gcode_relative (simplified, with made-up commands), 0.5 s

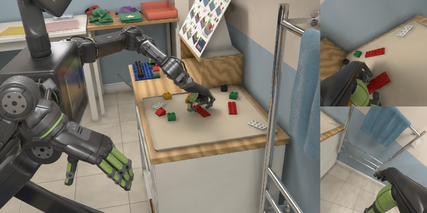R 241 -441 242, 0 0 -100, 100 0 0, 96, tips 15 -12 123, 21 106 124, 4 106 125, -13 107 122, -28 104 102. L 517 234 8, 2 -7 -100, -91 -41 1, 26, tips 16 -18 107, 16 -76 108, 6 -44 74, -10 -40 66, -21 -39 60. Base. Camera 391 -976 679, -3 88 -47, 100 0 -6

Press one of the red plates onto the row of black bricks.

T2 G91 G1 X-0.1 Y-0.7 Z-7.8 A0.0 B0.0 C0.0 S24.9
T2 M100 (thumb) 0.0 -2.7 -0.1
T2 M100 (index) -0.1 1.4 0.0
